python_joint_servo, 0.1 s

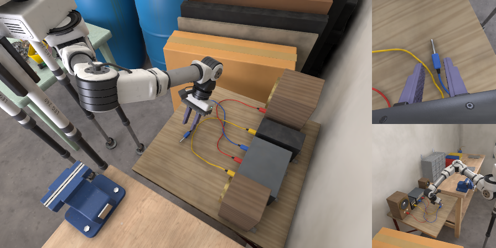R joints 46 107 -109 109 -81 99 -5, 658 -65 68, -24 -46 -85, -89 45 1, 30. Torso joints 665. Camera 810 -495 735, -20 53 -82, 96 27 -6
arm.servo_j([0.806, 1.871, -1.895, 1.907, -1.418, 1.725, -0.092])
arm.gripper.move(0.030)
torso.move(0.665)

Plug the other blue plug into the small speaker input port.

arm.servo_j([0.812, 1.848, -1.927, 1.920, -1.454, 1.700, -0.089])
arm.gripper.move(0.027)
